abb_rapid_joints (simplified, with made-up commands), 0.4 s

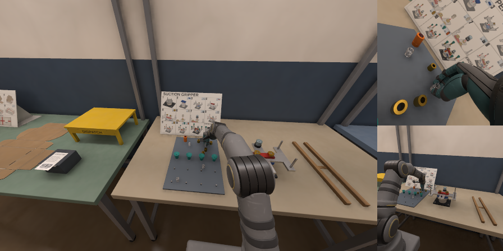R joints -18 33 -11 80 19 32 -19, 620 121 23, 0 0 -100, 96 28 0, 6, tips 13 29 104, 21 48 106, 5 46 105. Torso joints 400. Base. Camera 28 168 562, 82 9 -57, 11 -99 0
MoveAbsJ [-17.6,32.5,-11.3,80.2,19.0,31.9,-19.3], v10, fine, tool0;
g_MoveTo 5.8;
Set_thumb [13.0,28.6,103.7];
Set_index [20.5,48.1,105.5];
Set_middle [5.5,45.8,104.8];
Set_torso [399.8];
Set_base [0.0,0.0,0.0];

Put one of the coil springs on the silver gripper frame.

MoveAbsJ [-17.0,25.2,-13.8,76.4,16.3,42.9,-17.0], v200, fine, tool0;
g_MoveTo 0.0;
Set_thumb [14.7,40.9,100.2];
Set_index [17.9,38.8,101.7];
Set_middle [4.5,39.5,102.6];
Set_base [0.0,-0.1,0.0];
